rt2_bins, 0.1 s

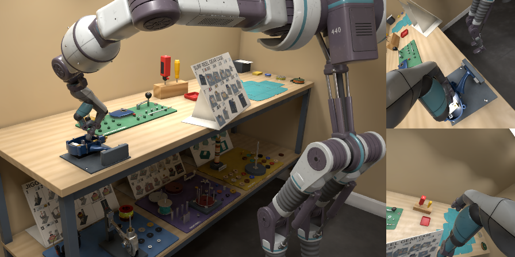R 597 68 567, 0 0 -100, 100 0 0, 119, tips 21 -14 152, 30 130 154, 6 130 155. L 285 795 84, -12 32 -94, -33 88 34, 0, tips 29 -54 100, 25 -62 154, 8 -54 93. Base. Camera -923 989 584, 83 -42 -37, -44 -90 3

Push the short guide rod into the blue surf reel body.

0 128 128 128 128 128 128 0 128 128 128 128 128 128 128 128 128 128 128 129 132 130 128 255 128 128 128 128 128 128 128 128 128 128 128 128
